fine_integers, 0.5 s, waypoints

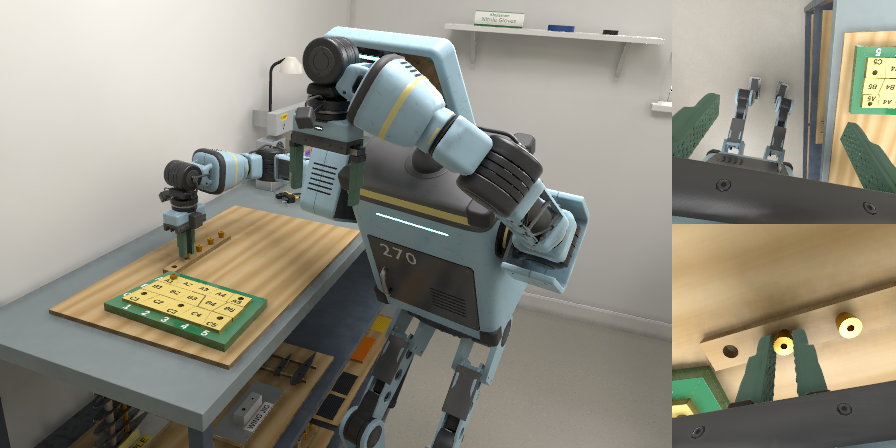R 284 -587 886, 0 0 -100, -98 -19 0, 17. L 431 -35 1225, 1 0 -100, 0 -100 0, 110. Base. Camera 1132 492 1513, -76 -54 -37, -60 80 6
28380,-58693,88635,24216,-20011,-53,1713,43056,-3457,122539,-31401,23,-93,11000,0,0,0

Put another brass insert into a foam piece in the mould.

28483,-57993,92135,24284,-19895,-10,1213,43066,-3485,122523,-31417,9,-9,11000,-2,21,0
